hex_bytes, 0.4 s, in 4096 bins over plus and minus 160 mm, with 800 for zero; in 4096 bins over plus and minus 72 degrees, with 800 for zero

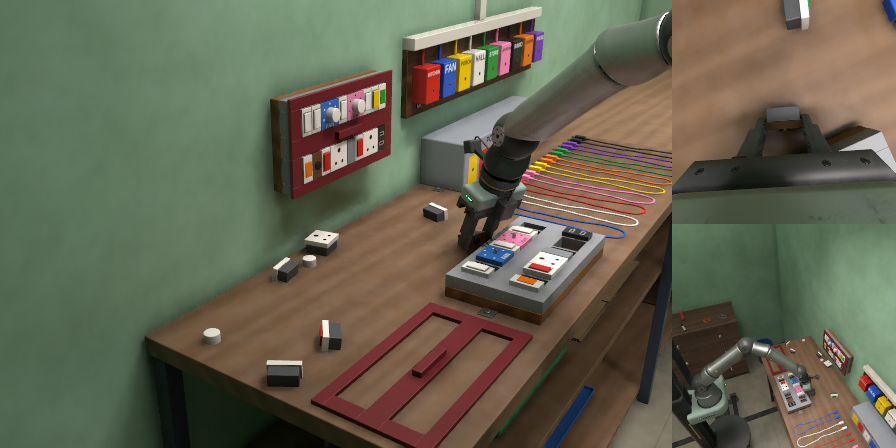R 249 529 1182, -18 94 28, 84 0 54, 45. Base. Camera 546, 0 39 92, 100 1 0

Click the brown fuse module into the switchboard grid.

82E7D775E7F0803829AF3800800800
